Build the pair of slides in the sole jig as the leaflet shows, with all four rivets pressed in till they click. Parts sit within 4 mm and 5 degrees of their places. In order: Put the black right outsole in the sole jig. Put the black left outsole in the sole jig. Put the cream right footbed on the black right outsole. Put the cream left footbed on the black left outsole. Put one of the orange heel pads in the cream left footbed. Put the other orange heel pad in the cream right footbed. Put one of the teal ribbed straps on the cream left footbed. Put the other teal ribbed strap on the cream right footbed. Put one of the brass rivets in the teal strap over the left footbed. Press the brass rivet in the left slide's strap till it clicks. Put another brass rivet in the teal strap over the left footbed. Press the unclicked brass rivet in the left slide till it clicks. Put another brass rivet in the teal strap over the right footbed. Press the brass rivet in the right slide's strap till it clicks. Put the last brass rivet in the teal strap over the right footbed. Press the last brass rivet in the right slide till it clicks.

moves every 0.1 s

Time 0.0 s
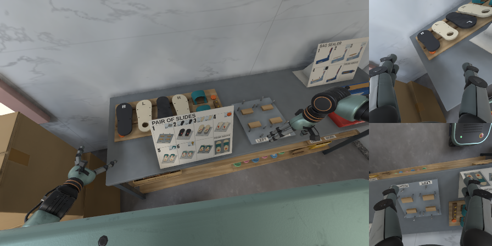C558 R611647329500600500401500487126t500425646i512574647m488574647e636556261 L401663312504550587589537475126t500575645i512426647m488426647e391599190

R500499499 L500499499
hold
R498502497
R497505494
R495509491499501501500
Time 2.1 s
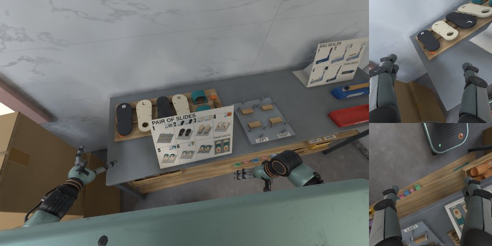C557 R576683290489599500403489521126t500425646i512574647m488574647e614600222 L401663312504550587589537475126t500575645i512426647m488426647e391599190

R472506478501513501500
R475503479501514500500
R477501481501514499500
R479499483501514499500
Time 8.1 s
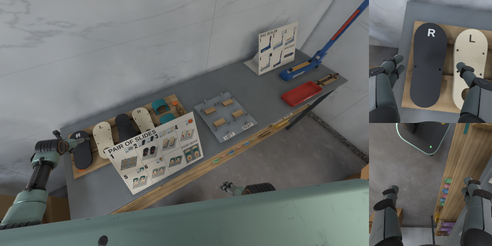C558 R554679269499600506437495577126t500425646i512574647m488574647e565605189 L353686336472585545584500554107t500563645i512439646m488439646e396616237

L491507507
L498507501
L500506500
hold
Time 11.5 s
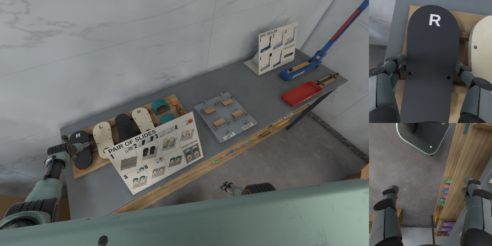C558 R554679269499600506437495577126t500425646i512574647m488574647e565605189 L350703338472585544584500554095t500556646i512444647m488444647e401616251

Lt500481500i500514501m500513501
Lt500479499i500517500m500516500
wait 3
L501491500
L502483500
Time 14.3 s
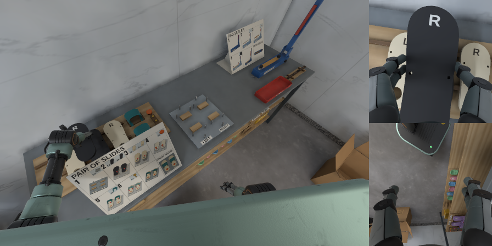C557 R555679270499600506437495577126t500425646i512574647m488574647e568605190 L363680340465585539575500566092t500555646i512445647m488446647e406619245

B530441443
B532439441
B533437439
B532437440
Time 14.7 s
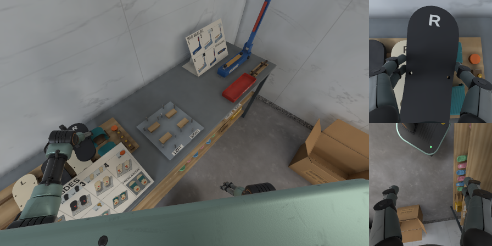C558 R555679270499600506437495577126t500425646i512574647m488574647e568605190 L362680340465585539575500566092t500555646i512445647m488446647e406619245

B531439442
B530441444
B528446448
B526451453
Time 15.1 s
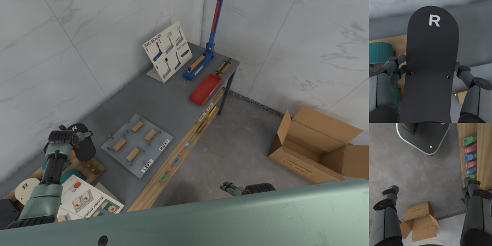C558 R554680269499600506437495577126t500425646i512574647m488574647e565605188 L362680339465585539575501566092t500555646i512445647m488446647e401619239

B523458459
B519465465
B515473473
B511481481
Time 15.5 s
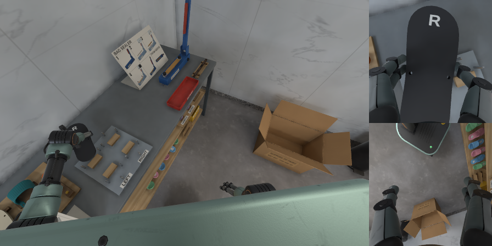C558 R554680269499600506437495577126t500425646i512574647m488574647e564604188 L362680339465585539575501566092t500555646i512445647m488446647e401619239

B506490490
hold
hold
hold
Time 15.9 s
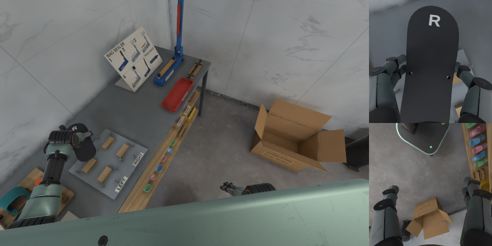C558 R554680269499600506437495577126t500425646i512574647m488574647e565605188 L362680339465585539575500566092t500555646i512445647m488446647e402619240

hold
hold
hold
hold
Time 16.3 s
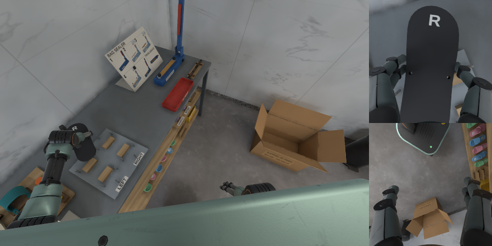C558 R554680269499600506437495577126t500425646i512574647m488574647e565605189 L362680339465585539575500566092t500555646i512445647m488446647e402619240

hold
hold
L515499500500496500500
L531500501500492500500
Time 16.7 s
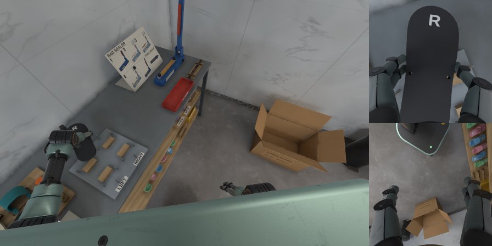C558 R554679270499600506437495577126t500425646i512574647m488574647e565605189 L362680340465585539575500567092t500555646i512445647m488446647e404620241

L545502502501488500500
L550504503501485501500
L552506503501483501500
L549508503501482501500
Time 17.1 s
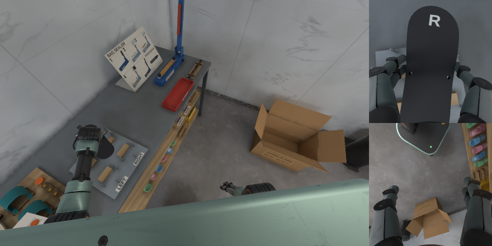C558 R554679269499600506437495577126t500425646i512574647m488574647e565605189 L381682341458585532561500579092t500555646i512445647m488446647e422626244

L543512502501483501500
L537513503501485500500
L525512501500490500500
L513510500500495500500
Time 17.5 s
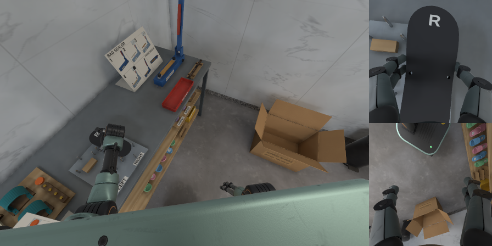C558 R554680269499600506437495577126t500425646i512574647m488574647e565605189 L398688342451584522540499592092t500555646i512445647m488446647e437626251

L504509499
L501508499
L499504499
hold
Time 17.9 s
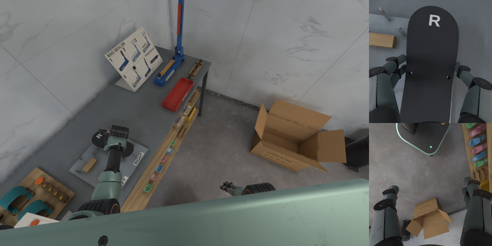C558 R554680269499600506437495577126t500425646i512574647m488574647e565605189 L399691342450584521538499592092t500555646i512445647m488446647e438626252

hold
hold
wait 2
L499499499
hold
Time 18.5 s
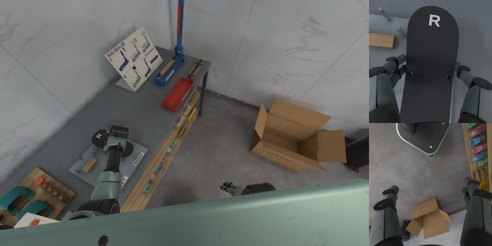C558 R554680269499600506437495577126t500425646i512574647m488574647e565605189 L399691342450584521538499592092t500555646i512445647m488446647e438626252

hold
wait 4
L501503499
L501508499
L501511499500499500500
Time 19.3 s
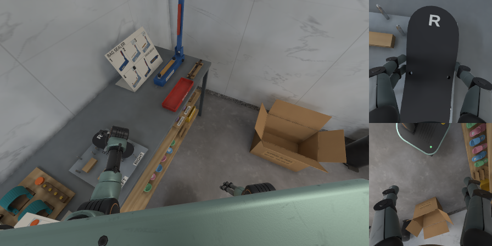C558 R554680269499600506437495577126t500425646i512574647m488574647e565605189 L399693342450584521538499592092t500555646i512445647m488446647e438626252

L501510499
L501511499
L500511499
L500512499
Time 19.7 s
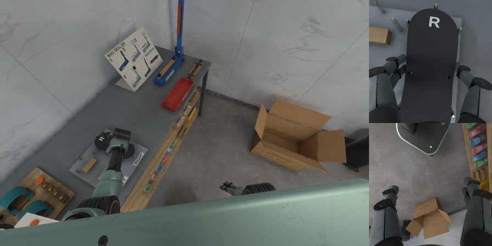C558 R554680269499600506437495577126t500425646i512574647m488574647e565605189 L399699341450584521538499593092t500555646i512445647m488446647e437626254

L500511499
L500506499
hold
hold
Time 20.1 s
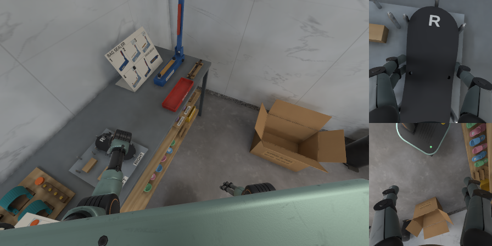C558 R554680269499600506437495577126t500425646i512574647m488574647e565605189 L399702341450584521538499593092t500555646i512445647m488446647e437625255

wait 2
Lt500489501i500508501m500507501
Lt500501500i500500501m500500501
Lt500501500i500499500m500499500
Lt500502500i500498500m500498500
Lt500503500i500497500m500497500
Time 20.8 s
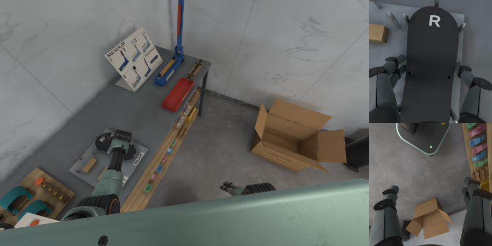C558 R554680269499600506437495577126t500425646i512574647m488574647e565605189 L399702341450584521538499593098t500558646i512443647m488444647e437625255

Lt500505500i500495500m500495500
Lt500504500i500497500
Lt500502500
hold
hold
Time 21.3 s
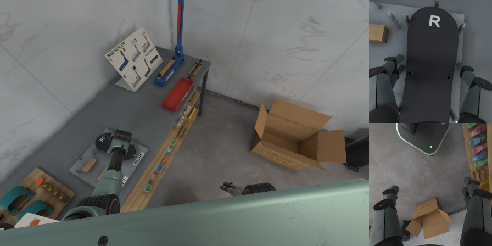C558 R554680269499600506437495577126t500425646i512574647m488574647e565605189 L399701341450584521538499593105t500562646i512440647m488439647e437625255

L500492500t500499500m500501500
L500479500
L496474495498507501500
L488479486495518502500
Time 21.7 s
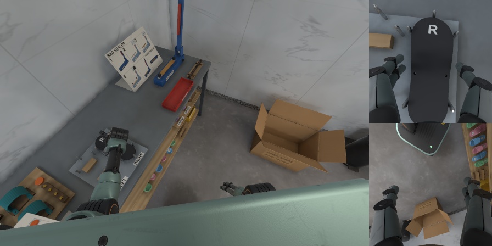C558 R554680269499600506437495577126t500425646i512574647m488574647e565605188 L398694340451584523544501590104t500561646i512440647m488440647e437626251

L481485479493527503500
L477488476492532504500
L475489475491533504500
L473490475491534504500
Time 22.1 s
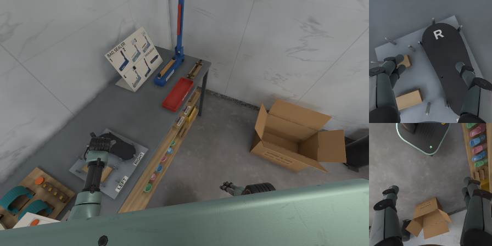C557 R554680270499600506437495577126t500425646i512574647m488574647e565605189 L389689331459585533579514560104t500561646i512440647m488440647e426628236

L474491476491534504500
L474492475491533504500
L473493474491533504500
L473493475491533503500
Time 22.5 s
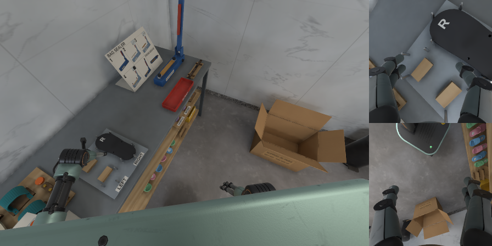C557 R554680270499600506437495577126t500425646i512574647m488574647e565605189 L378686321472588539596524515104t500561646i512440647m488440647e407622222

L473494475491533503500
L473494474491533504500
L474494474491533504500
L473494474491533504500
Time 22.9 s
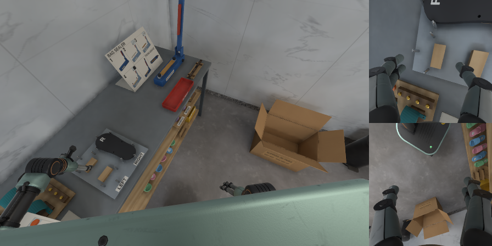C557 R554679270499600506437495577126t500425646i512574647m488574647e565605189 L367684310486592537589528465104t500561646i512440647m488440647e387608214

L472495474491533503500
L473496474491533503500
L473496474491533504500
L473497474491533504500
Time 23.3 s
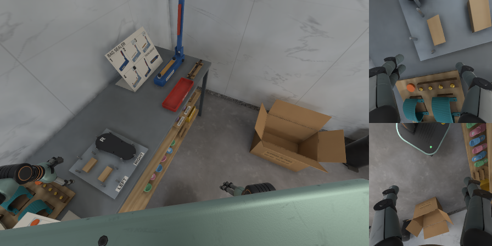C557 R554679270499600506437495577126t500425646i512574647m488574647e565605189 L355683299497596529560525424104t500561646i512440647m488440647e375593213

L472497474491533504500
L473498474491533504500
L473498473491533504500
L472499473491533504500
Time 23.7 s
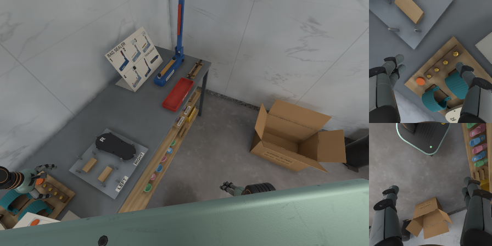C557 R554679270499600506437495577126t500425646i512574647m488574647e565605189 L343682287502599516517516403104t500561646i512440647m488440647e370586214

L472500473491533504500
L472502472490533504500
L474503474491530504500
L478504478493525503500
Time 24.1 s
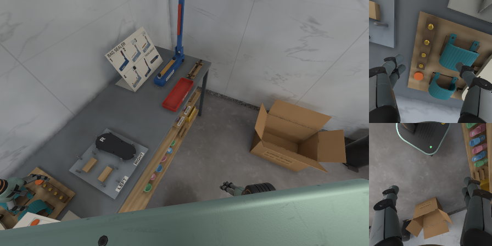C557 R554679270499600506437495577126t500425646i512574647m488574647e565605189 L331684276502600503472503404104t500561646i512440647m488440647e370586217

L485503485496517502500
L494501493
L500499498499502501500
hold
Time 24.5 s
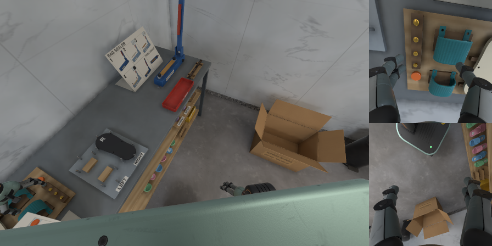C557 R554679270499600506437495577126t500425646i512574647m488574647e566605189 L328684273501600500461500408104t500561646i512440647m488440647e371587218

L501499500
hold
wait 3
L502499501
hold
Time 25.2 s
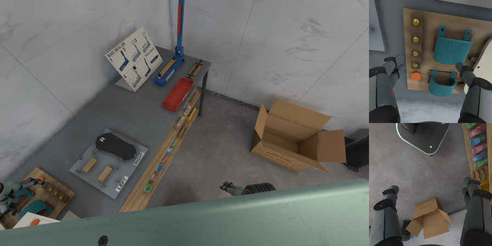C557 R554679270499600506437495577126t500425646i512574647m488574647e565605189 L328685273500600500461500408104t500561646i512440647m488440647e371588218

hold
L501498500
hold
hold
B496504500
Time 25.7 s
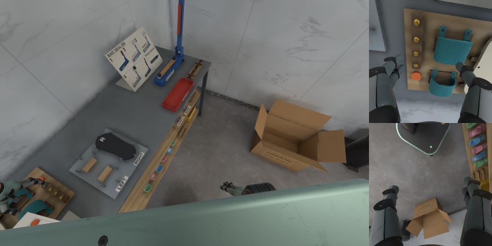C557 R554679270499600506437495577126t500425646i512574647m488574647e565605189 L328684273500600500461500408104t500561646i512440647m488440647e371588218

B488511500
B479519501
B471527501
L498500495501500500500 B464533501
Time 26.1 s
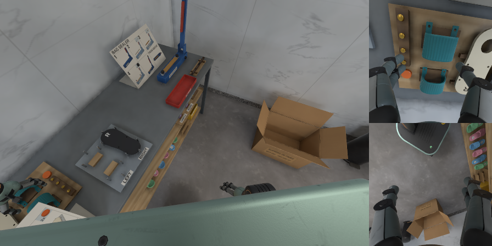C558 R554680269499600506437495577126t500425646i512574647m488574647e566604189 L328684272500600499462500408104t500561646i512440647m488440647e371587218

B459538501
L499500498 B455542501
B451546501
B450546502
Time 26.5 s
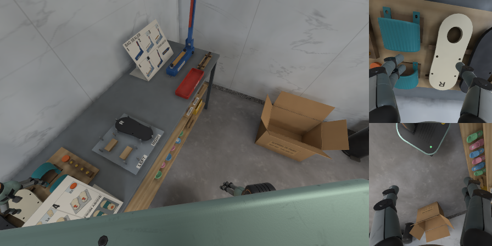C558 R554679269499600506437495577126t500425646i512574647m488574647e567605192 L328684273500600500461500408104t500561646i512440647m488440647e372588221

B450546502
B452545502
B456541501
B459538501
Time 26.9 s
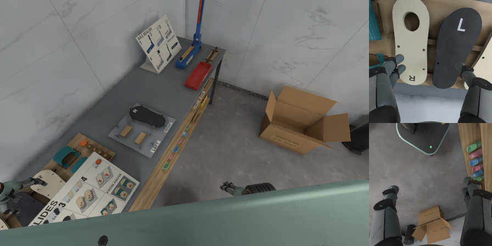C557 R555679270499600506437495577126t500425646i512574647m488574647e568605193 L329685274500600500462500408104t500561646i512440647m488440647e373588221

B465532501
B473525501
B480518501
B489510500
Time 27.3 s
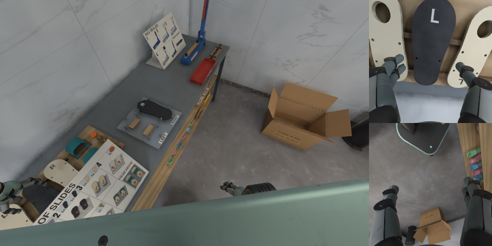C557 R555679270499600507437495577126t500425646i512574647m488574647e567605191 L329685274500600500462501408104t500561646i512440647m488440647e371587219

hold
hold
hold
hold
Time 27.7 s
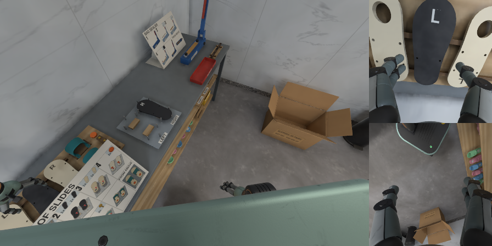C558 R554680269499600506437495577126t500425646i512574647m488574647e565605188 L328684273500600500461500408104t500561646i512440647m488440647e370587217

hold
hold
hold
hold
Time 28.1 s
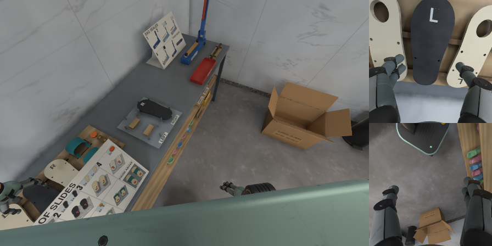C557 R554679270499600506437495577126t500425646i512574647m488574647e566605189 L328685273500600500462500408104t500561646i512440647m488440647e371588218

hold
hold
L503505502500501500500
L505511504
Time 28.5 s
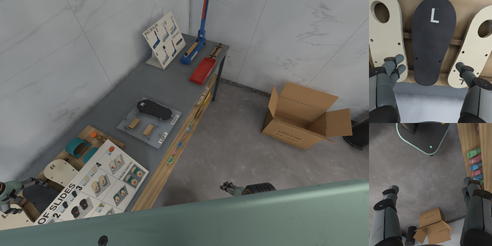C557 R554679270499600506437495577126t500425646i512574647m488574647e565605189 L329686274500600500461500408104t500561646i512440647m488440647e371589218

L505512504
L503508502
L502506500
L501505500
